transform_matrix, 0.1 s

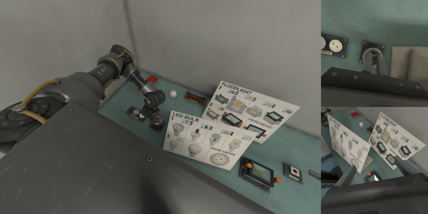R 395 -418 372, 50 57 -65, 85 -48 23, 110. L 387 205 89, 30 0 -95, 0 -100 0, 13. Base. Head 29 57. Camera 111 33 753, 47 26 -84, 48 -88 0
right matrix: 0.187 0.846 0.499 0.395 0.667 -0.482 0.568 -0.418 0.721 0.226 -0.655 0.372; gripper: 0.110
left matrix: 0.953 -0.002 0.302 0.387 -0.001 -1.000 -0.004 0.205 0.302 0.003 -0.953 0.089; gripper: 0.013
base: 0.000 0.000 0.000
head: 0.500 1.001

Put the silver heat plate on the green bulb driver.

right matrix: 0.187 0.846 0.499 0.395 0.667 -0.482 0.568 -0.418 0.721 0.227 -0.655 0.372
left matrix: 0.953 -0.002 0.302 0.387 -0.001 -1.000 -0.004 0.204 0.302 0.004 -0.953 0.093; gripper: 0.020
